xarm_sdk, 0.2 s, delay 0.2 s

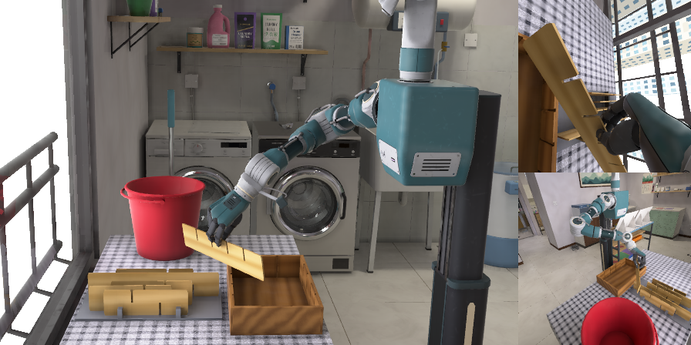R 469 -266 917, 23 -39 -89, 72 68 -11, 0, tips 17 42 122, 22 56 125, 4 54 123, -10 38 59, -21 37 55. Base. Camera 567 1438 1502, -11 -97 -23, -99 11 2
arm.set_servo_cartesian([469.2, -266.5, 917.1, -172.8, 26.1, 136.4])
arm.set_gripper_position(0)
arm.move_thumb(17.1, 42.1, 122.4)
arm.move_index(21.9, 56.3, 124.8)
arm.move_middle(4.0, 54.5, 123.4)
arm.move_ring(-10.1, 37.7, 58.6)
arm.move_little(-21.1, 37.5, 54.8)
base.move(0.0, 0.0, 0.0)

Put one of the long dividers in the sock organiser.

arm.set_servo_cartesian([412.4, -260.8, 916.7, -172.5, 26.2, 118.3])
arm.move_thumb(19.0, 59.6, 114.2)
arm.move_index(20.8, 47.6, 121.7)
arm.move_middle(4.5, 47.5, 119.9)
arm.move_ring(-10.3, 37.6, 58.8)
arm.move_little(-20.4, 37.6, 54.6)
base.move(-0.2, 0.0, 0.0)
